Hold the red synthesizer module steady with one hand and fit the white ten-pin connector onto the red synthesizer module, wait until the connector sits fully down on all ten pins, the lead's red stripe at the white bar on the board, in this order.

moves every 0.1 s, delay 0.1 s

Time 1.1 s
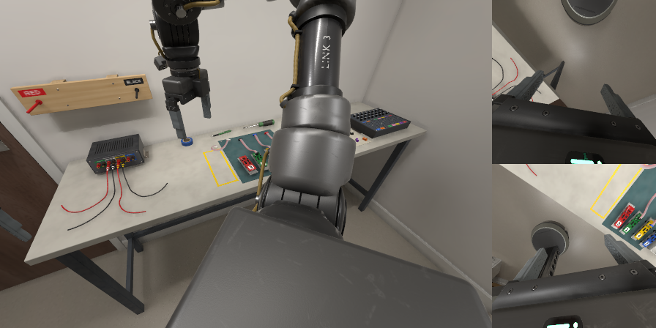C540 R467562361500600500537500593110e530487354 L403575275500600500463500407110e418491212

hold
R500502500 L500502500
R500509500e500509500 L500509500e500509500
R500518500e500518500 L500518500e500518500
R500525500e500525501 L500525500e499524500
R500527500e500525502 L500527500e498525500
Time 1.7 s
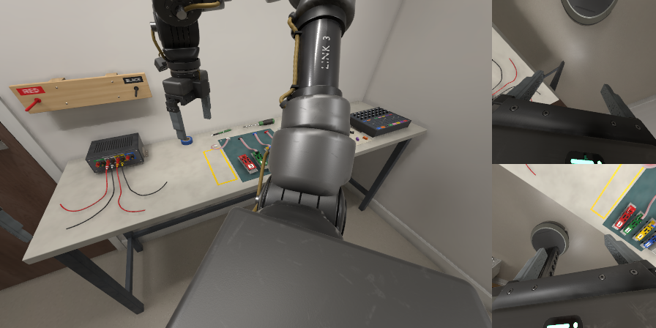C540 R467563361500600500536500593110e530487354 L403576275500600500463500407110e418491212

R500526499e500524501 L500526500e498524500
R500524499e500523501 L500524499e499523500
R500522499e500522500 L500522499e500522500
R500520500e500522499 L500520499e501521500
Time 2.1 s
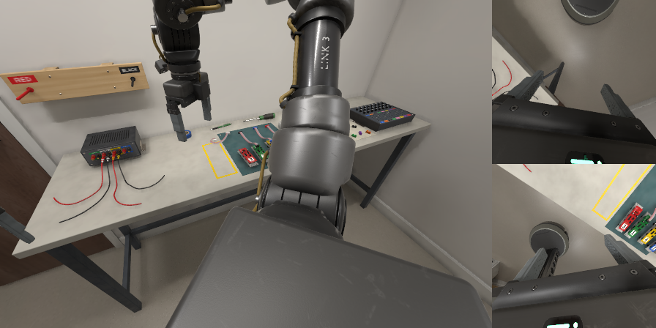C540 R467564361500600500537500593110e530488355 L403577275500600500463500407110e417492212

R500515500e500519496 L500515500e504519499
R500507500
hold
hold
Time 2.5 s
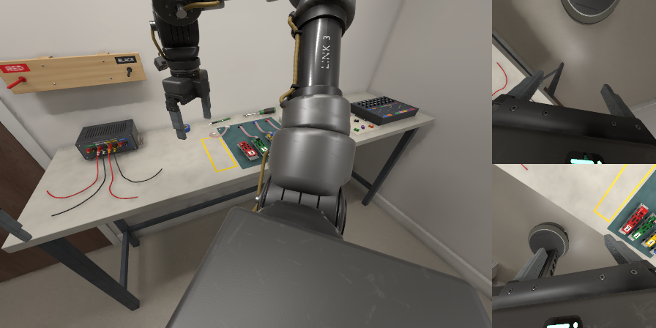C540 R467562361500600500537500593110e530487354 L403575275500600500463500407110e418491212

hold
hold
R501501501500500500460
R505505506500503500460
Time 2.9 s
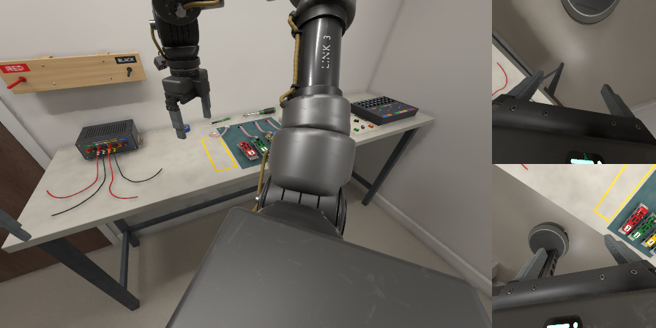C540 R467562361500600500537500593110e530487354 L403575275500600500463500407110e418491212

R510510512500506500460e508504503
R518519524500511500460e513508505
R526526534500515500466e518513509
R531532540500518500500e520515510
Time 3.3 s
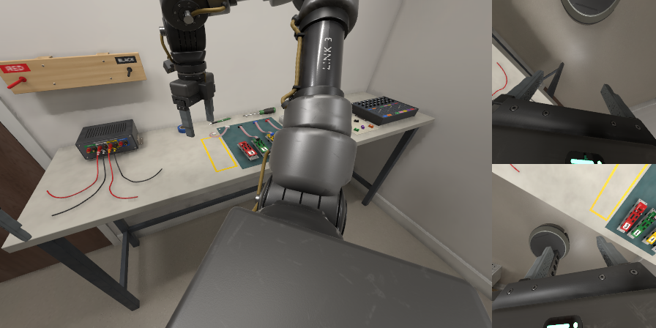C540 R470566366500600500544500590076e533489355 L403575275500600500463500407110e418491212

R534534543500519500500e521519513
R535535544501520500500e519520513
R535535545501520500500e516519511
R534534545501520500500e513519511
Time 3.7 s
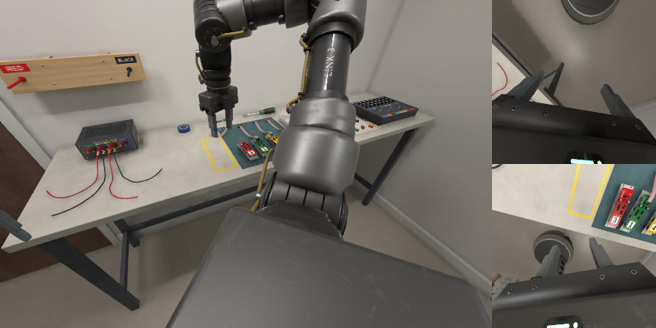C540 R483579382500600499565501576056e541496360 L403575275500600500463500407110e418491212

R535534544501520499500
R533534541501519499500
R529533537501517500500
R521529527501512500500
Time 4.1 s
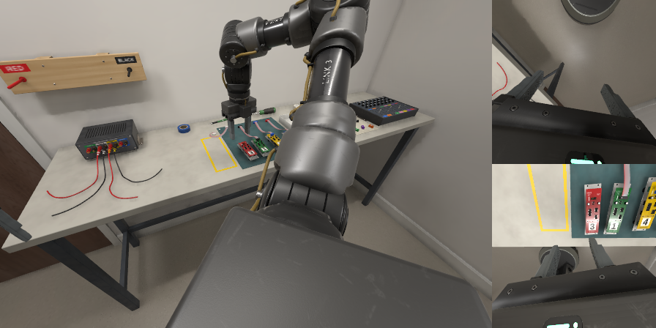C540 R496592399500600499582500557056e546505365 L403575275500600500463500407110e418491212

R513526517501507500500
R506522508501504499500
R501519502
R500515500500500500500
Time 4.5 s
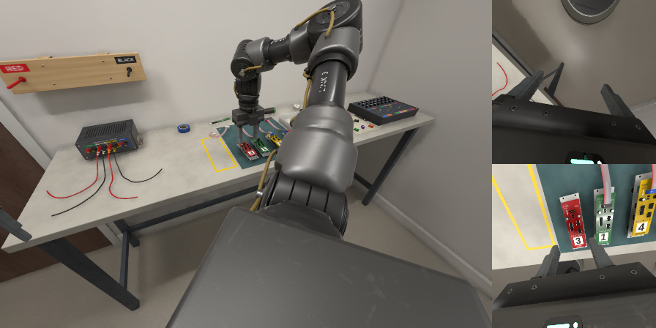C540 R502603407500600500589500546056e548513369 L403575275500600500463500407110e418491212

R500510500
R500504500
hold
R500500499
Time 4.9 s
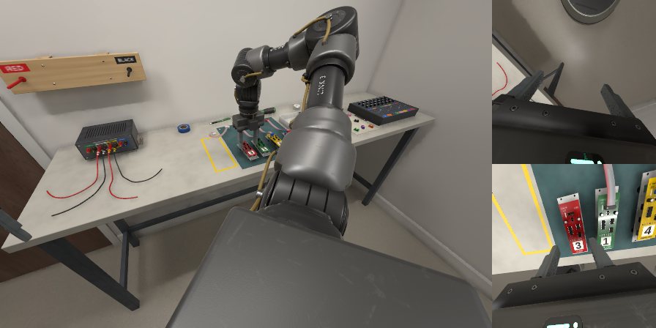C540 R502608407500600500589500546056e548516371 L403575275500600500463500407110e418491212

hold
hold
hold
R501504500500500500494
R501509501
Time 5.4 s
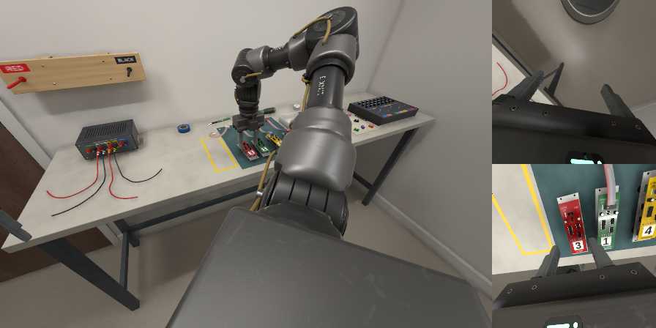C540 R502608407500600500589500546056e548516371 L403575275500600500463500407110e418491212

R502516502
R503520502
R503521502
R501518501
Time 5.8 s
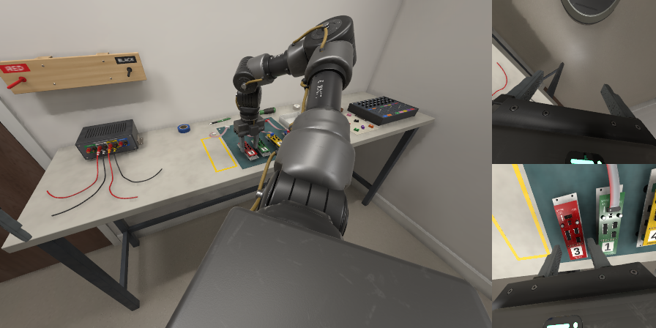C540 R503614408500600499589500546050e548519372 L403575275500600500463500407110e418491212

R500513500
R500509499
R500505499
hold
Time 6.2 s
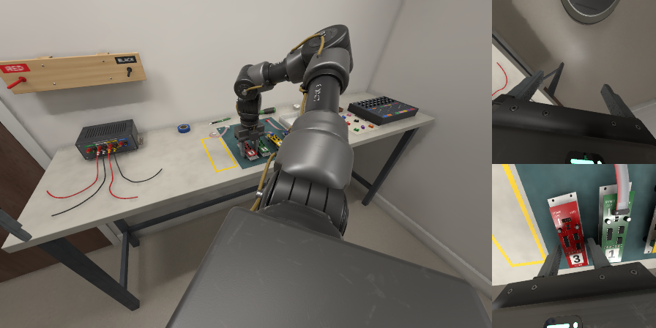C540 R503619408500600500589500546050e548523374 L403575275500600500463500407110e418491212

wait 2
R500499500500500500460
R500499500500500500460
R500499500500500500460
R500500500500500500460
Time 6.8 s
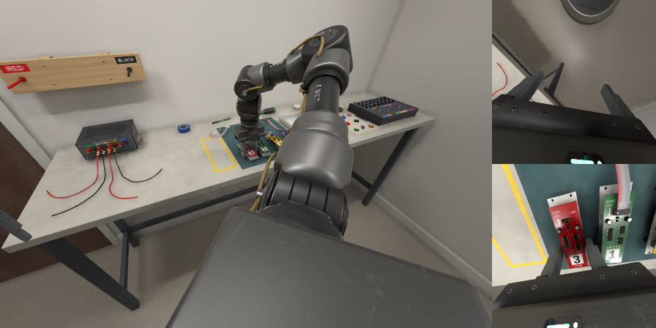C540 R503620408500600500589500546040e548524374 L403575275500600500463500407110e418491212

R500500500500500500490
R500500500500500500490
R500500500500500500490
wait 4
R500491500 L503501502502497498460
R499482499500499500500e499485494 L508503506504494495460
R496471495500494500500 L515505510508489490460
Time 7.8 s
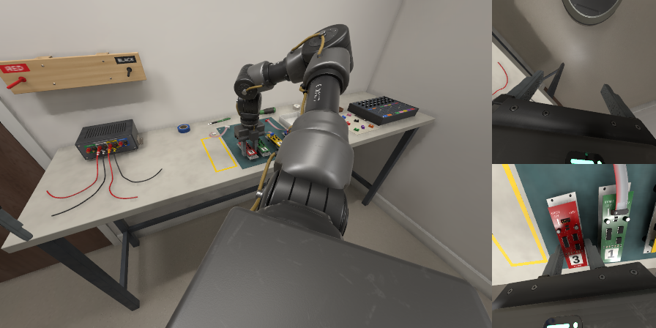C540 R503618408500600500589500546039e548523374 L403575276502600501466502406108e417491211

R493466490500489500500 L520507514511485486462
R488468486500481500500 L523509517513482483500
R484474482500474500500 L525509520514481482500
R482480479500469500500 L526509521515480482500
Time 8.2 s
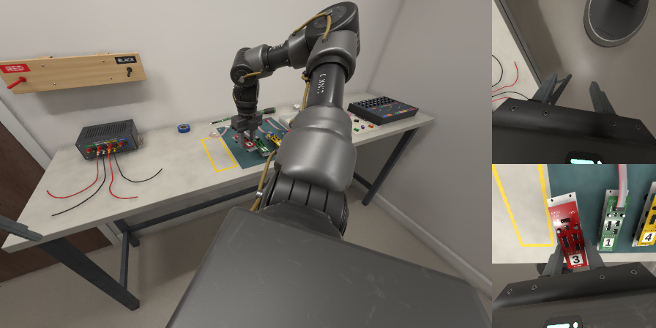C540 R500606404500600500579500562039e547514370 L411578282518597518487520403062e406498206

R481483477500468500500 L526508521516479481500
R480486476499467500500 L526507521516479481500
R479488475499468500500 L525506521515480481500
R479492475500468500500e486485494 L525507521515480482500
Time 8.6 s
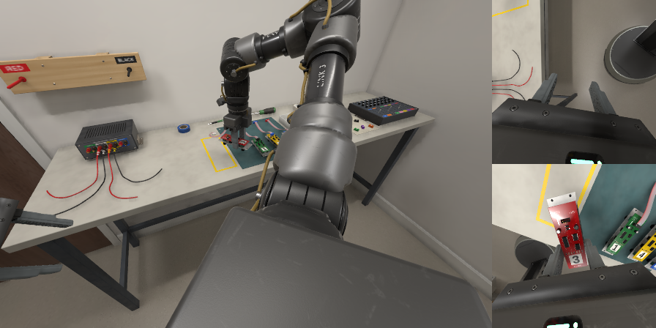C540 R494600396500600500549500587039e544507367 L420581289531586541517537409062e392514197

R479495475500468500500 L524507521515480482500
R478497474500467500500 L524507521516480481500
R477496474500467501500 L523506520516479481500
R477496474500467501500 L523506520515479481500
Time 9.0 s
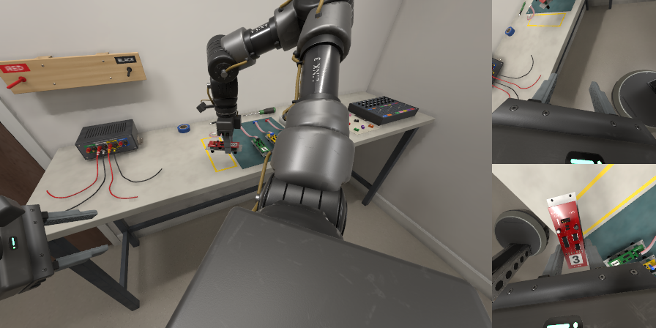C540 R484598385501600500501500600039e538502365 L431584299536564568554545429062e384532194

R478496474499468500500 L522506520515480482500
R478497474499468500500 L523507520515480482500
R478497474500468500500 L521507519516479481500
R478496474500468501500 L521506519516479481500
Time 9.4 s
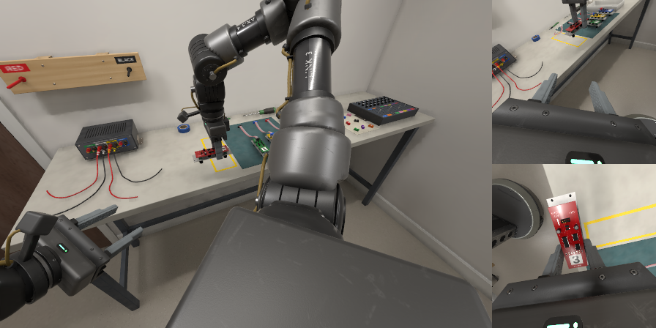C540 R475596375501600500458500591039e531498364 L440586307527541587581539457062e381552196

R478496473500467501500 L521506518516480482500e518578520
R478496473499467500500e479494496 L521506518515480482500
R478496474500468500500e479497499 L520506517515480482500
R477496474500468500500e480498499 L519506517514480482500
